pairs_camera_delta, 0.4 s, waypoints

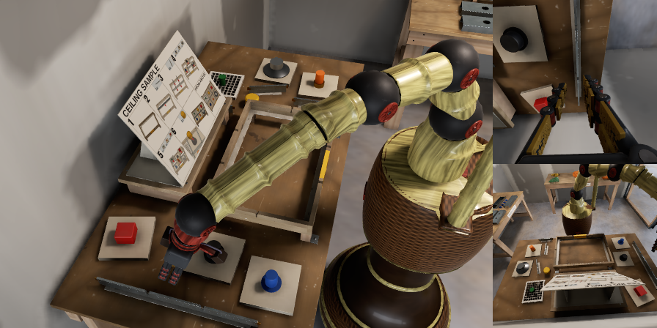R -176 250 1071, -30 55 78, -28 73 -63, 30. Base. Camera 1978, -2 -66 -75

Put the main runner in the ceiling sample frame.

position x=-3 y=+92 z=+94 rotation rx=-0.1 ry=-0.4 rz=+0.4 | base forward=+0 left=+0 turn_left=+0.0
